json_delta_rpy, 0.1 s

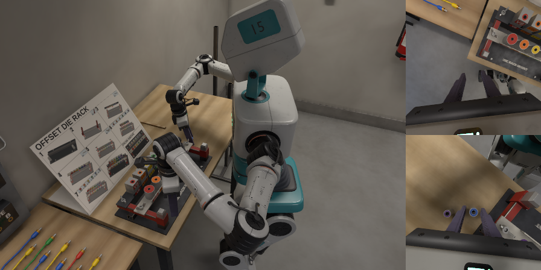R 332 -190 30, -24 -4 -97, -17 99 0, 44. L 336 335 192, 0 0 -100, 18 -98 0, 47. Base. Camera 198 962 1004, 5 -77 -63, -100 -5 -1

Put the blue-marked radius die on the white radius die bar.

{"right": {"position": {"x": 0.6, "y": 0.1, "z": 0.0}, "grip": 0.03}}
